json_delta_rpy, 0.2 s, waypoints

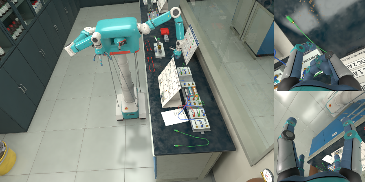R 401 -120 1290, 0 0 -100, 0 100 0, 126, tips 0 -73 123, 72 0 123, 0 72 123, -72 0 123. L 101 588 989, -8 -18 -98, -96 -24 13, 0, tips 0 -18 96, 20 0 123, 0 17 68, -20 0 123. Base. Camera 1650 225 2226, -67 -4 -74, 3 100 -8

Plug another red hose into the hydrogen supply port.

{"right": {"position": {"x": -0.1, "y": 0.1, "z": 0.0}, "thumb": {"thumb_x": 0.0, "thumb_y": 0.1, "thumb_z": 0.0}}, "left": {"position": {"x": -40.3, "y": -18.9, "z": -25.7}, "rotation": {"roll": -2.8, "pitch": 10.3, "yaw": -5.8}, "thumb": {"thumb_x": 0.0, "thumb_y": -5.7, "thumb_z": -10.8}, "index": {"index_x": -0.2, "index_y": 0.0, "index_z": -0.1}, "middle": {"middle_x": 0.0, "middle_y": 0.7, "middle_z": 11.2}, "ring": {"ring_x": 0.1, "ring_y": 0.0, "ring_z": 0.4}}}
